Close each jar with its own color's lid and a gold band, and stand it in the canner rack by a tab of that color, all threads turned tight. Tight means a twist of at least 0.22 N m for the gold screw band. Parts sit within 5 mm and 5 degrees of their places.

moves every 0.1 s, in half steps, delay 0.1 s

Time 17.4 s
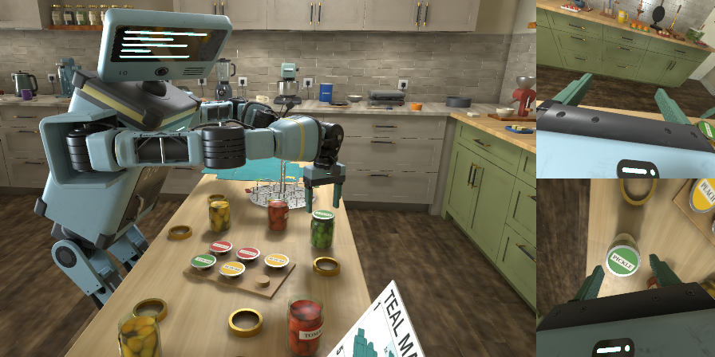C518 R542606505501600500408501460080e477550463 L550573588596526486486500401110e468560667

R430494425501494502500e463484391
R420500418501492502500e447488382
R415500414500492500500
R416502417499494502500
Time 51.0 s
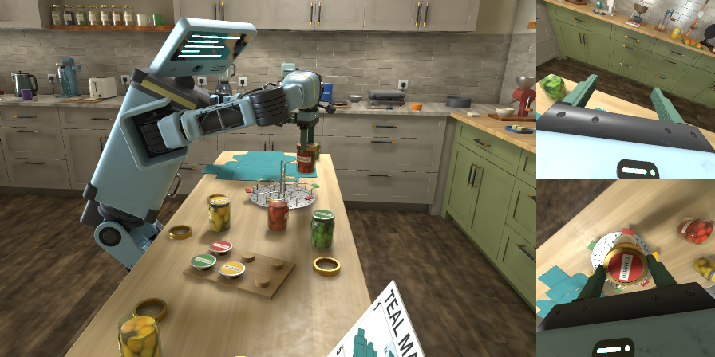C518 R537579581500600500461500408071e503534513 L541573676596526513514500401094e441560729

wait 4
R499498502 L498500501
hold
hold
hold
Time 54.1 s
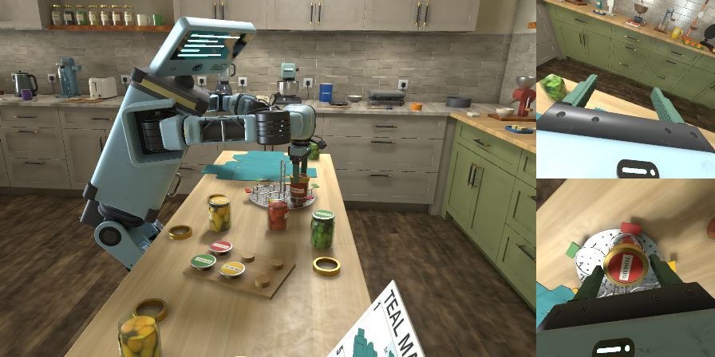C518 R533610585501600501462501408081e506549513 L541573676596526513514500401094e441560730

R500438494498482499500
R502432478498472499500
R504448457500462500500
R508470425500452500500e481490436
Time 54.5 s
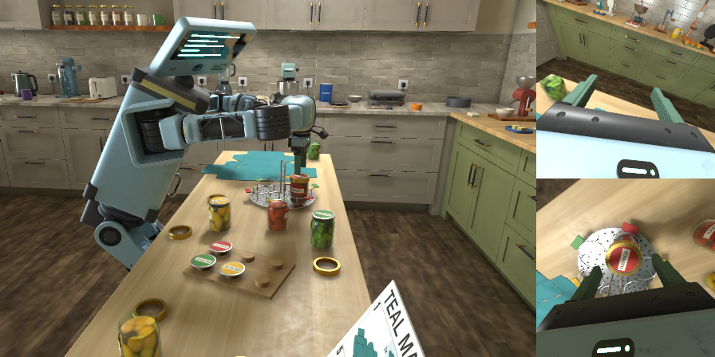C518 R533600583501600500474501404087e505544511 L541573676596526513514500401094e441559730

R509490398500444500500e472496417
R510500382499440502500
R511500378500438500500
R511500378498436499500
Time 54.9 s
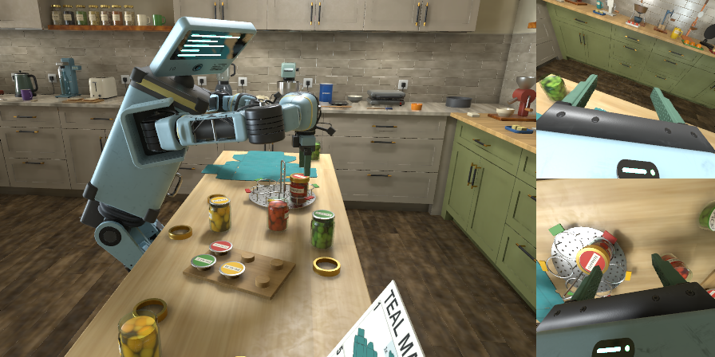C518 R535596562501600501514501401087e499544494 L541573676596526513514500401094e441559730

R511500378498436499500
R509500378498436499500e447508426
R510500376500436500500e443504431
R511500378499436502500
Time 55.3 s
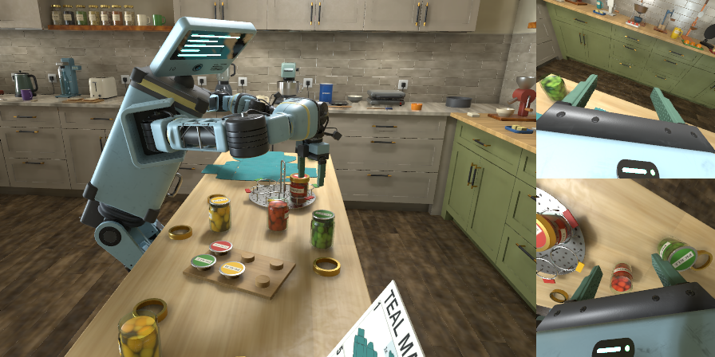C518 R537596535501600501558500419087e488547475 L541573676596526513514500401094e441560730

R513498379498436499500
R511500378498436499500
R512500376498434499500
R511500378498434499500e461504470
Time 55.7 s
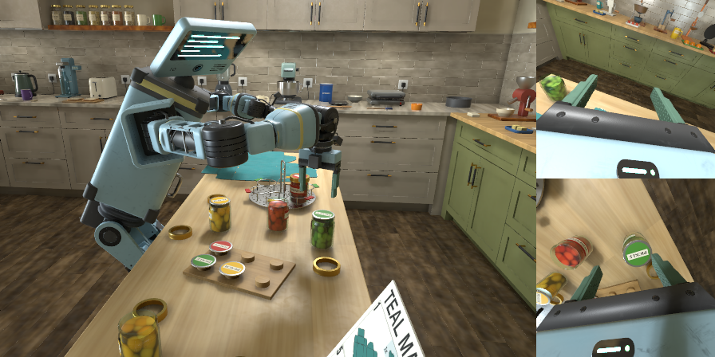C518 R539596508501600501590500455087e477549464 L541573676596526513514500401094e441560730

R510500380498438499500e464498475
R510502395498444499500
R509510413498450499500
R505540441500452500500
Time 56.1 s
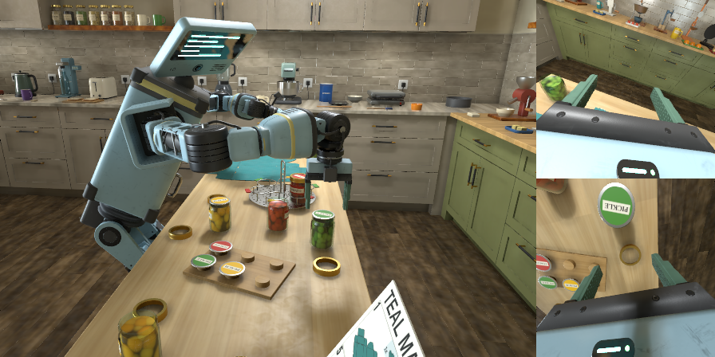C518 R542596482501600501600499500087e469550458 L541573676596526513514500401094e441560730

R503574463500450500500
R501596482498450499500
R500596492499452498500
R499572498500468500500
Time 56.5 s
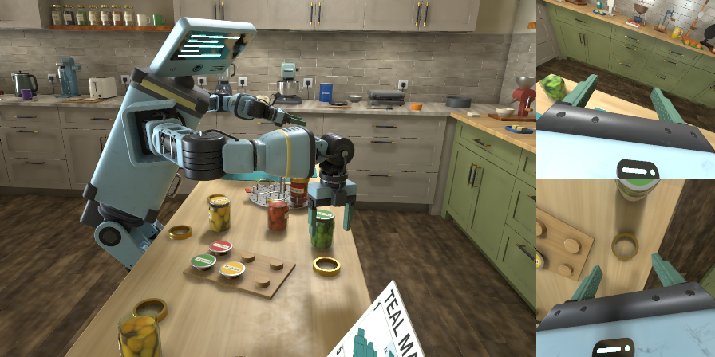C518 R542610473500600500593500537087e467555456 L541573676596526513514500401094e441560730

R500544500500484500500
R501520502
R500506500
hold
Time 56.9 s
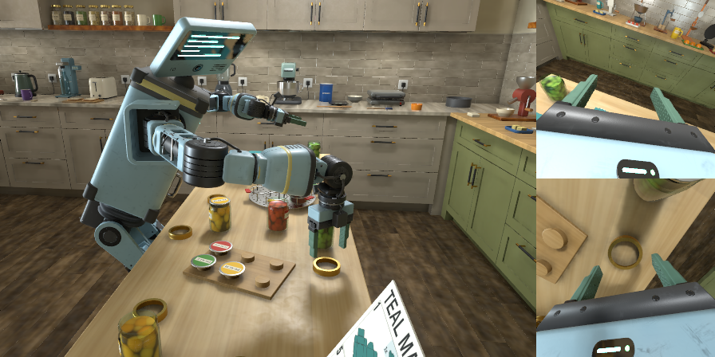C518 R543622473501600500586499552087e468558457 L541573676596526513514500401094e441560730

hold
hold
R499516502e502500501
R497536503e504502501
R497548503
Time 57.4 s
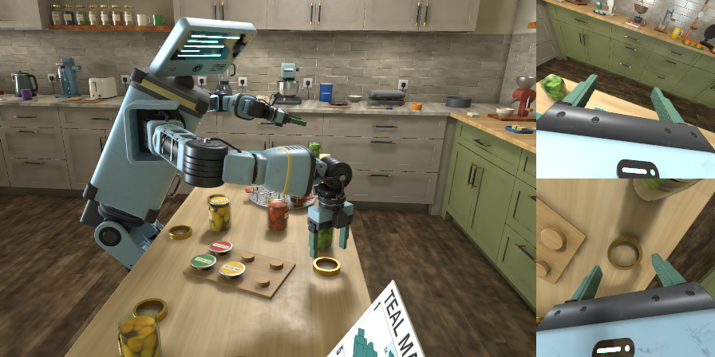C518 R543623473501600500586499551087e468558457 L541573676596526513514500401094e441560730

R499548502
R500538500
R500524500500500500471
R500510500
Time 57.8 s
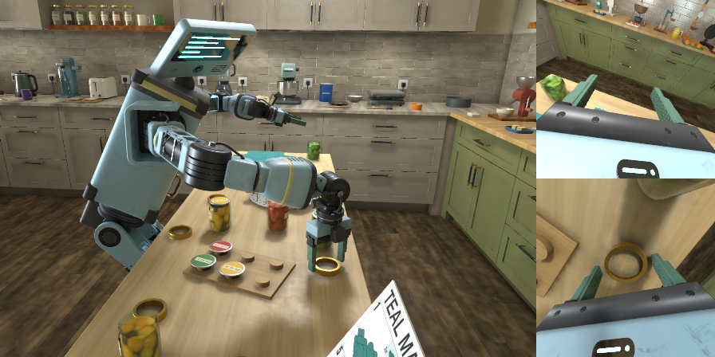C518 R542632473501600500586499551087e469560457 L541573676596526513514500401094e441560730

hold
hold
hold
hold
R499472502500490500500
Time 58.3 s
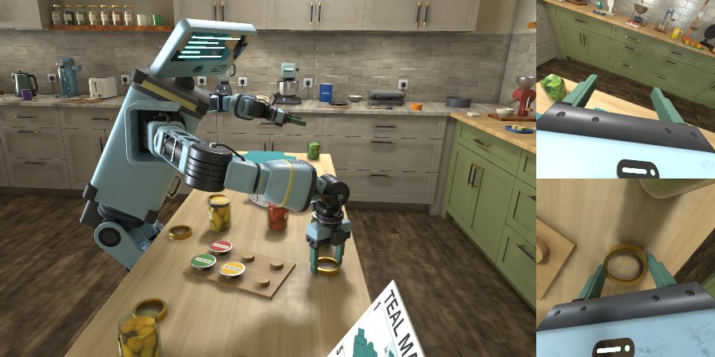C518 R542634473501600500586499551071e469561457 L541573676596526513514500401094e441560730

R501440504500476500500
R502414509500456500500
R501400517500438500500
R502400536500430500500e505468504
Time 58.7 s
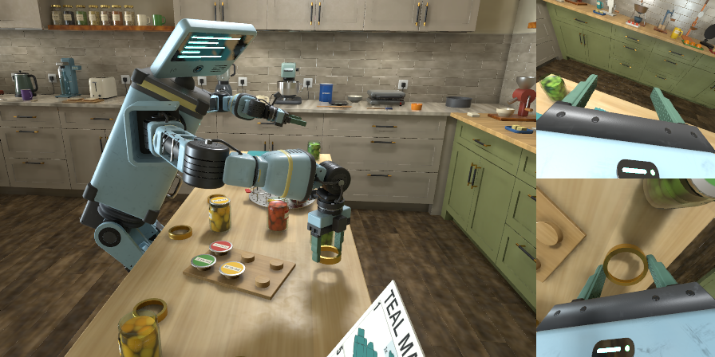C518 R542625474501600500579499562071e468558457 L541573676596526513514500401094e441560730

R504410557500428500500
R505440583499428502500
R504472599499430502500
R506490600500436500500
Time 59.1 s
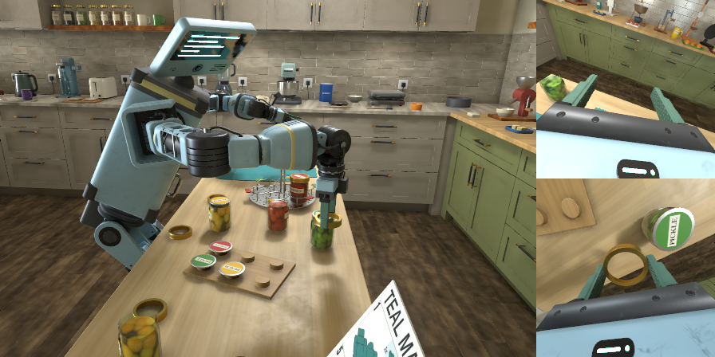C518 R543604486501600500529499596071e471553459 L541573676596526513514500401094e441560730

R505500589500446500500
R503508561500464500500e523496519
R501510534502482501500
R500506513
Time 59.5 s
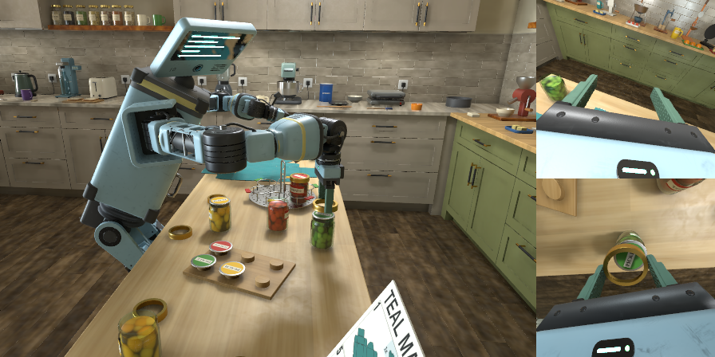C518 R544603505501600500489500599071e478552464 L541573676596526513514500401094e441560730

hold
R500500500
hold
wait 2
R499510498
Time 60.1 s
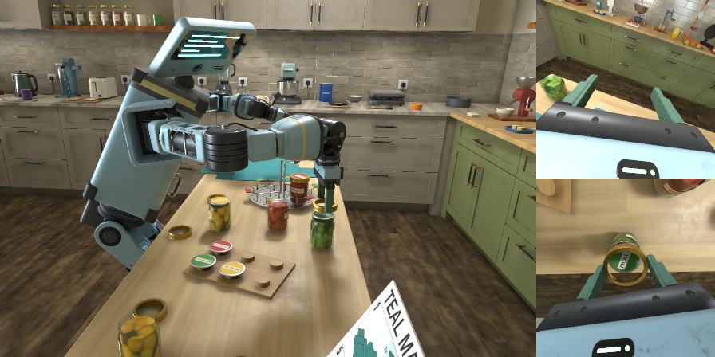C518 R544604507500600501487499599071e479552465 L541573676596526513514500401094e441560730

R497520497
R497522497
R501518498
R500516500
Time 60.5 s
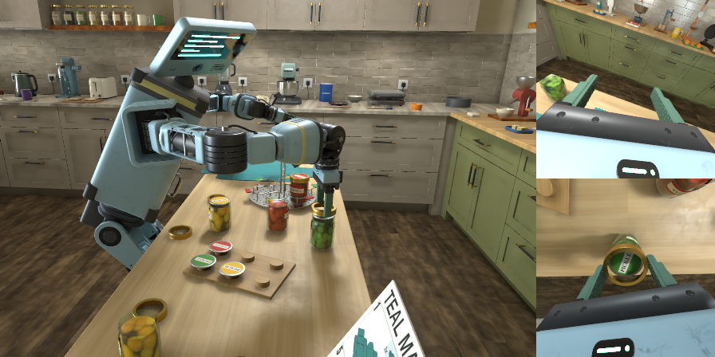C518 R543608506500600501487499599071e478553464 L541573676596526513514500401094e441560730

R500512500
R500506500
hold
hold
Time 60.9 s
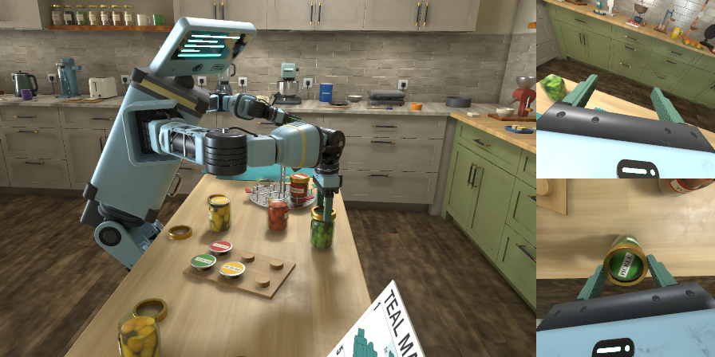C518 R543610506500600501487499599071e478554464 L541573676596526513514500401094e441560730

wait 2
R500504500
R500508500501504498500
R500508500500524500500
R500502500500552500500
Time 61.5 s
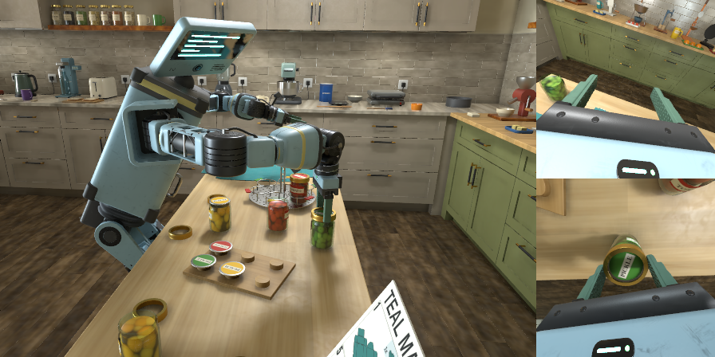C518 R543611506501600501491499600071e478555464 L541573676596526513514500401094e441560730

R500502500500580500500e500496500
R500502500500600500500
R500502500500608500500
R500502500500610500500e500498500
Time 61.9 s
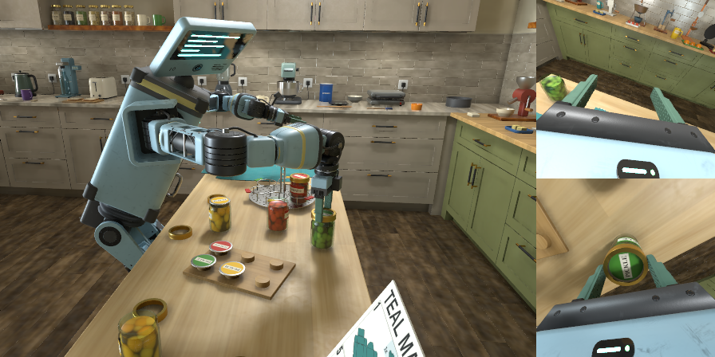C518 R543611506501600500552499585071e478554464 L541573676596526513514500401094e441560730

R500502500502608501500
R500502500502608501500
R500502500502610501500e500498500
R500502500502610501500
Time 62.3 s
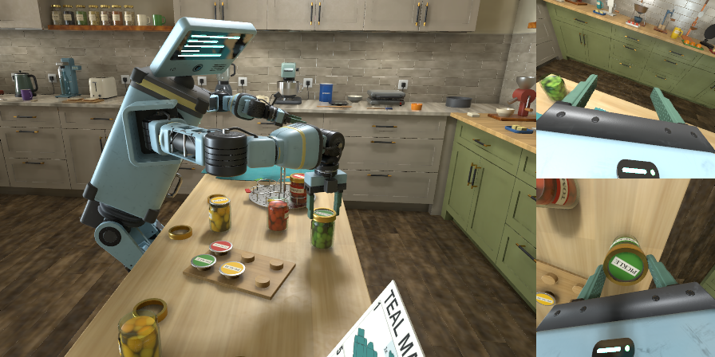C518 R543611506501600500598499519071e478555464 L541573676596526513514500401094e441560730

R499502502502610501500
R498502501502612501500e500498500
R498502499502610501500
R498502499501610502500
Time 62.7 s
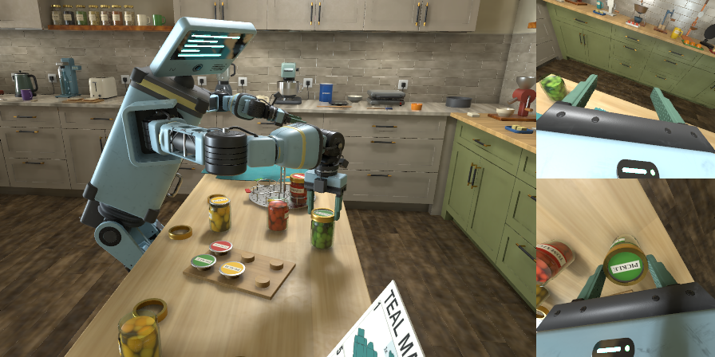C518 R543611506501600500580499440071e478554464 L541573676596526513514500401094e441560730

R500502500501610502500
R499502502502610501500e500496500
R498502501502610501500
R498502499502610501500
